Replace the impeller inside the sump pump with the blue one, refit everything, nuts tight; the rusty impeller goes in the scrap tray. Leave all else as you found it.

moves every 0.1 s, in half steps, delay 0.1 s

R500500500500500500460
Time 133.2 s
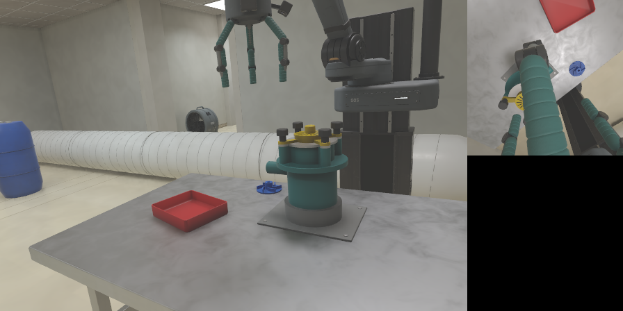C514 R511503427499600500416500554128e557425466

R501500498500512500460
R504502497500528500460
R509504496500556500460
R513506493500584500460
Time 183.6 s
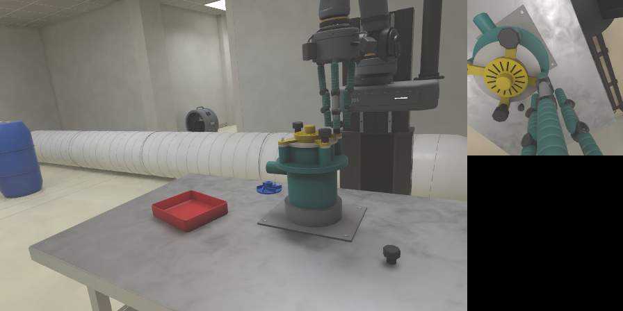C514 R558528426501600500545500589033e590418461

R502500501502618501500
R500500500502618501500
R500500500502616501500
R500500500502600501500
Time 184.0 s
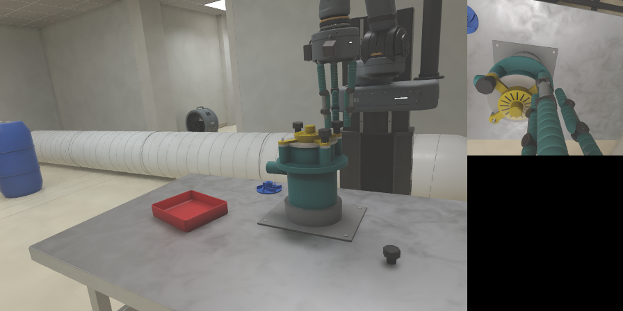C514 R558528426501600500598499520033e592419459

R500500500501578503500
R500500500499544502500
R500500500500516500500
hold
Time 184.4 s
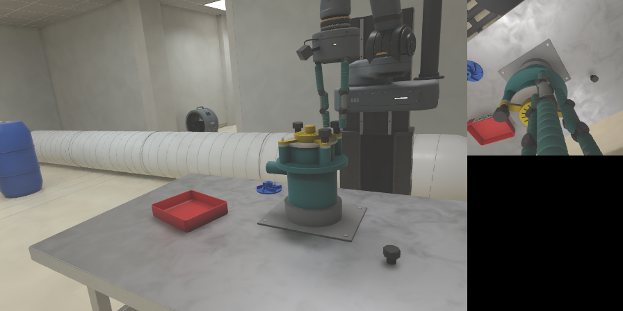C514 R558528426500600499593500463033e594420458

hold
R500500500500492500483
R500500500500478500500
R500500500500440500500
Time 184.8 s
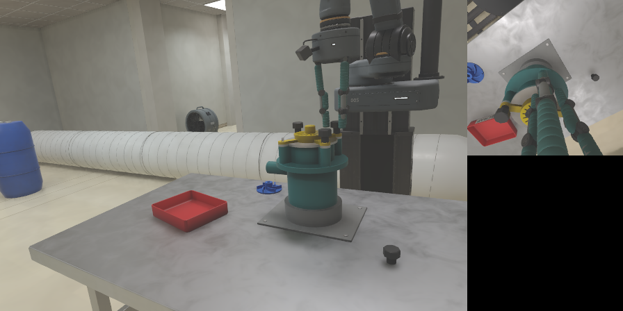C514 R558528426500600500593500464033e593420458

R501500498500402500500
R503500499498384499500
R503498499498382499500
R503498499498382499500
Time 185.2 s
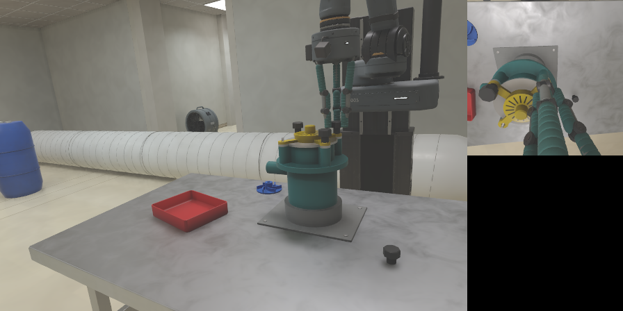C514 R558528426500600500596500526026e592419459

R503498499500382500500
R502498501500380500500
R502498501498382499500
R502498501499382497500
